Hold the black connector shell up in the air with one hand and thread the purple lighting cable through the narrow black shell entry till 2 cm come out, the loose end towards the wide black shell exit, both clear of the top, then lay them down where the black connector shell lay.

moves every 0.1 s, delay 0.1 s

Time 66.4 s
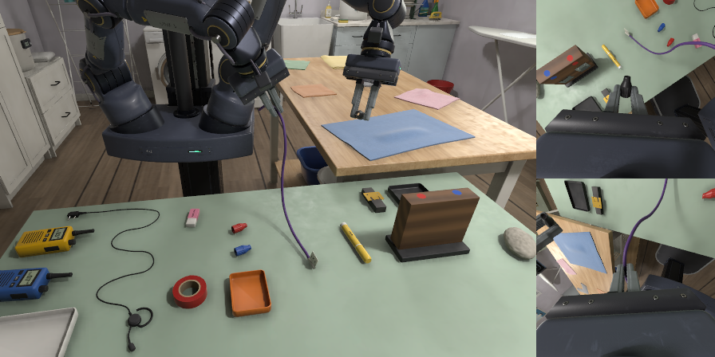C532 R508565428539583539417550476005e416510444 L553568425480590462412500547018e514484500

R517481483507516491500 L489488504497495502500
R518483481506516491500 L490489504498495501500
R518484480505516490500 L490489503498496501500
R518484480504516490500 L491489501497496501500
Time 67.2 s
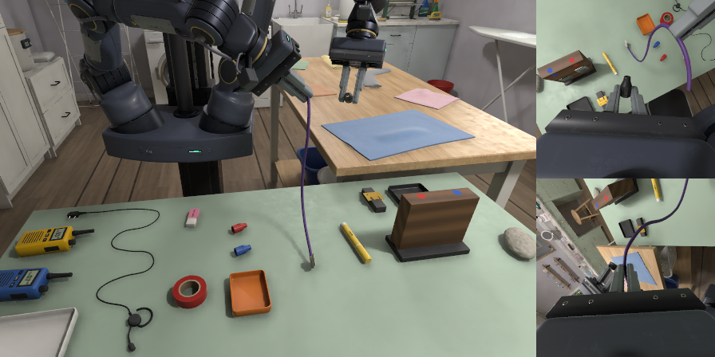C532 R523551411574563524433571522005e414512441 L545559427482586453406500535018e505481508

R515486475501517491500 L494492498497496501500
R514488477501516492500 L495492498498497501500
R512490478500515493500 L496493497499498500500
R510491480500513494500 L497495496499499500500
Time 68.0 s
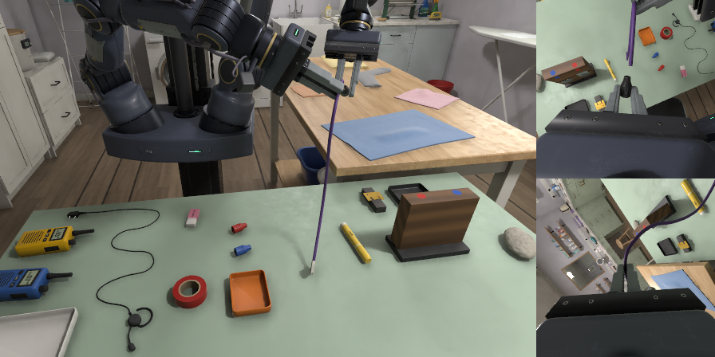C532 R534543394588547494461580546005e417513442 L542554424484584448404500529018e502480510

hold
hold
R500495502 L499493502501499500500
R502490504 L499487502502498500500
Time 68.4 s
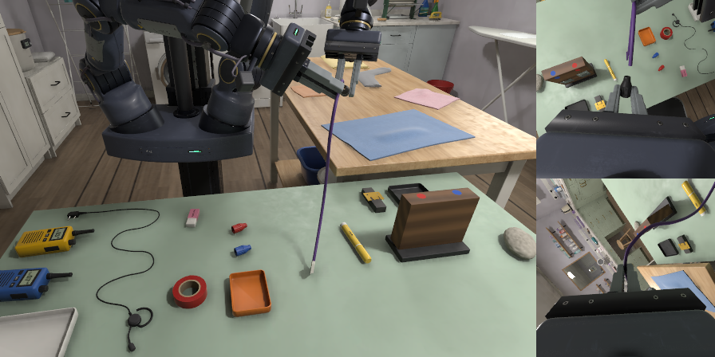C532 R534543394588546493462580545005e417512442 L542554423484584448404500529018e502480510

R503484506 L499481502502498501500
R503481506 L499478502501498501500
R503482506 L499478501501498501500
R502486506 L498481501502498501500
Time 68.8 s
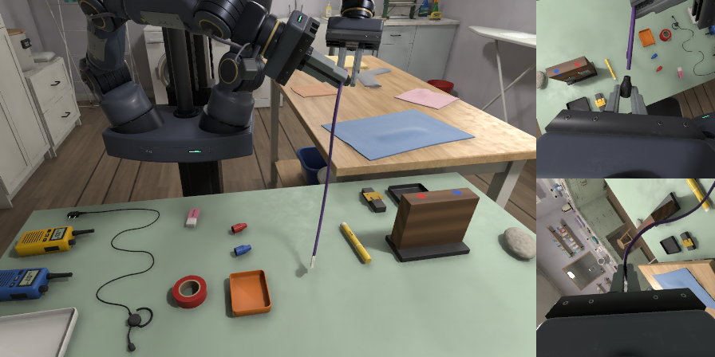C532 R535538395588547493461580545005e419511444 L543548424485585450403498526018e501480511

R501490507 L498487501
R500494507 L499491501
R500496508 L499491501
R501495509 L499490501
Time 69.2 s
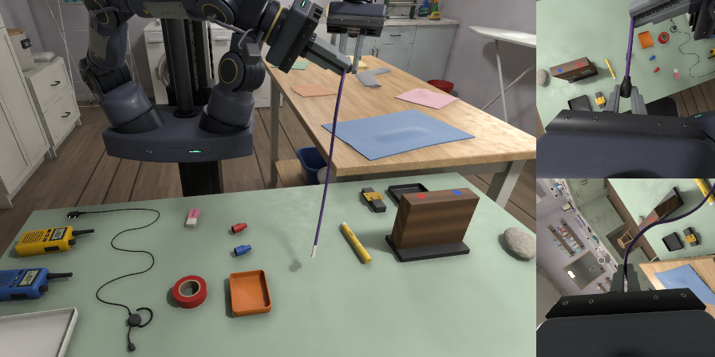C532 R536534397588546493461580545005e420510446 L542542424485586451403497524018e500480512

R501494512 L499488501502500499500
R502493514 L499486502505500498500
R502492516 L499485503509500497500
R503492516 L499484503512501496500
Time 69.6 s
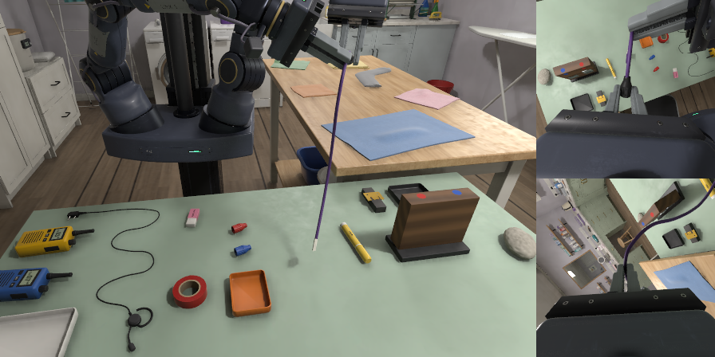C532 R537532402588546493461580545005e419507448 L542537424486588454403497524018e501480511

R503492517 L499485503514501495500
R503495517 L500487503515501495500
R502495513 L500490503514501495500
R501497510 L500493502512501496500
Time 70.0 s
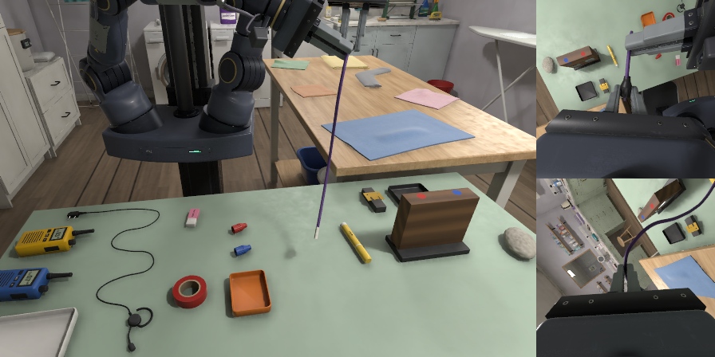C532 R539529408588546493461580545005e419504452 L543531425491596472403498525018e506481507

R500498507 L499497502507501498500
hold
hold
hold
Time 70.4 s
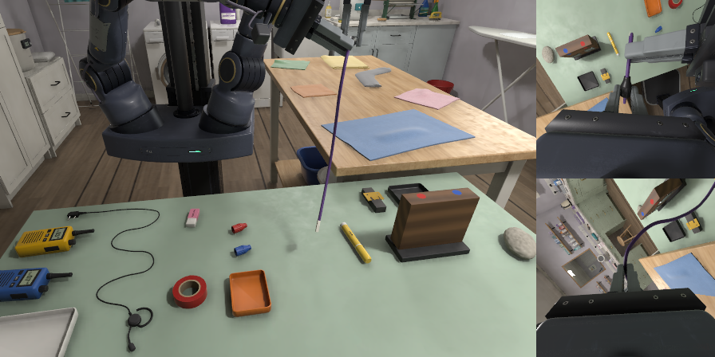C532 R540528411588546493461580545005e419503453 L543530425494598483403499526018e510482504

hold
hold
hold
L498499501
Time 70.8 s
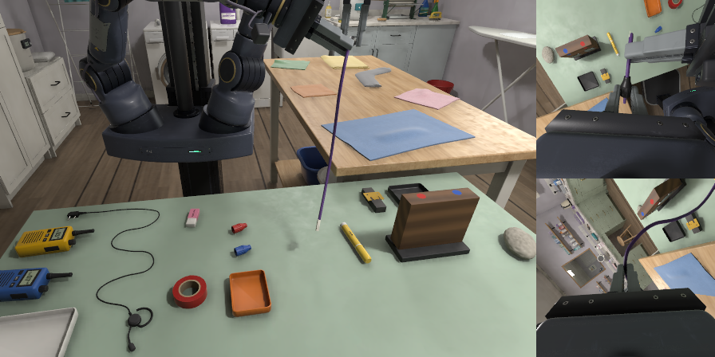C532 R540528411588546493461580545005e419503453 L543530425494598483403499526018e509482504

hold
hold
R499499501
hold
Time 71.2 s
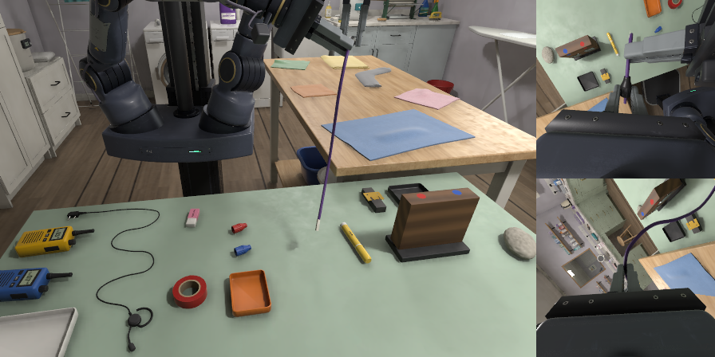C532 R540528411588546493461580545005e419503453 L543530425494598483403499526018e509482504

hold
hold
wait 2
L499499501500500499526
hold
